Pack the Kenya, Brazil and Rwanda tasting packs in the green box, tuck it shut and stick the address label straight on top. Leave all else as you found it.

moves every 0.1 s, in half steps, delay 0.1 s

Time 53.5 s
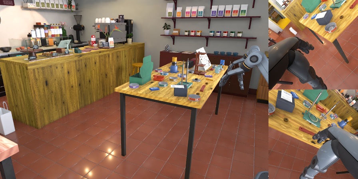C519 R715597664500600500429499570096t517487622i529606624m506607625r482607621e797598609 L656593554501600500571500430096t517513622i529394623m506393625r482393621e725606506

hold
R500504500 L500504500
R500516500e500518500 L500516500e500518500
R500534500e500536500 L500534500e499536502
R500548500e501546498 L500546500e501544498
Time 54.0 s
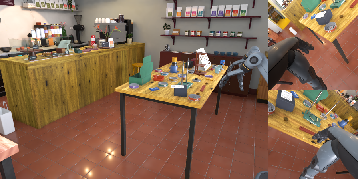C519 R715601664500600500429499570096t517487622i529606623m506607625r482607621e797602609 L656597554501600500571500430096t517513622i529394623m506393625r482393621e725609506

R500554500e503544495 L500554500e509542494
R500548500e502542497 L500548500e505542496
R501540498e500542500 L501542498e500542500
R500540500e500542500 L500540500e500542500
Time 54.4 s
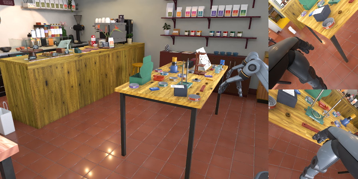C519 R715611664500600500429500570096t517487622i529606623m506607625r482607621e797612609 L656607554501600500571500430096t517513622i529394623m506393625r482393621e726619505

R500540500e500542500 L500542500e500542500
R500538500e499540502 L500538500e496542502
R500528500e496538507 L500528500e489542510
R500514500e496522507 Le490526508
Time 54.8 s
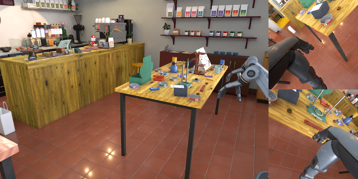C519 R715619664500600500429500570096t517487622i529606623m506607625r482607621e797620609 L656615554501600500571500430096t517513622i529394623m506393625r482393621e725628506

L500502500
hold
hold
hold
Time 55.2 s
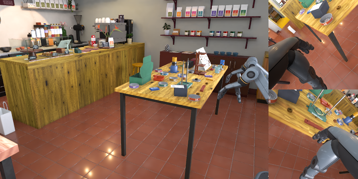C519 R715619664499600500429499570096t517487622i529606623m506607625r482607621e797621610 L656615554501600500571500430096t517513622i529394623m506393625r482393621e725629506

R507500478
R516500453
R524500430
R529498419
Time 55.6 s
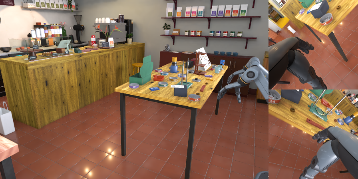C519 R718619655499600500429499570096t517487622i529606623m506607625r482607621e800623605 L656615554501600500571500430096t517513622i529394623m506393625r482393621e725629506

R527498427
R520500444
R511502469
hold
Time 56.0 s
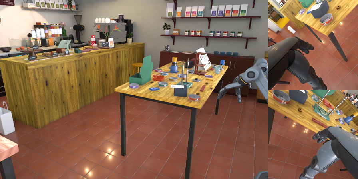C519 R722619643499600501429499570096t517487622i529606623m506607625r482607621e805626598 L656615554501600500571500430096t517513622i529394623m506393625r482393621e725629506

hold
hold
B502500500
B509500499
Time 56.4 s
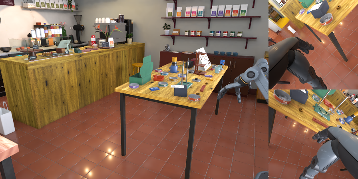C519 R722619643499600500429499570096t517487622i529606623m506607625r482607621e805626598 L656615554501600500571500430096t517513622i529394623m506393625r482393621e725629506

B519500499
B529500498
B539500497
B547500496
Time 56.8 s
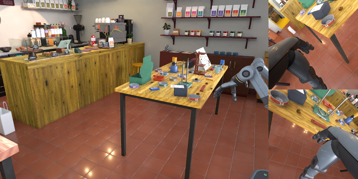C519 R714619651499600500429499571096t517487622i529606623m506607625r482607621e797626606 L648615563500600500571500429096t517513622i529394623m506393625r482393621e716629514

B554500495
B560500494
B565499494
B567499494
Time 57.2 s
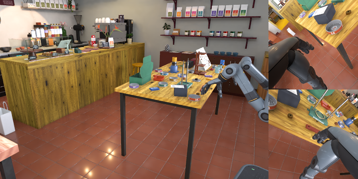C519 R698619670500600500430499572096t517487622i529606623m506607625r482607621e780626624 L631615582500600500570500428096t517513622i529394623m506393625r482393621e698629533

B568500496
B569500497
B567500495
B563499494
